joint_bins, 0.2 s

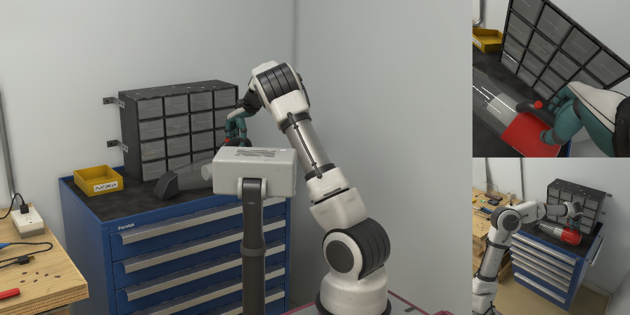R joints -11 35 -41 78 52 48 -52, 981 -227 1100, 0 0 -100, 99 11 0, 42, tips 16 18 125, 21 76 125, 4 76 125, -12 76 122. Camera -537 715 1623, 81 -50 -31, -53 -85 -2

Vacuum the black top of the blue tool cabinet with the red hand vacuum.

128 128 128 128 128 128 128 50 127 138 128 128 118 128 128 119 129 128 119 128
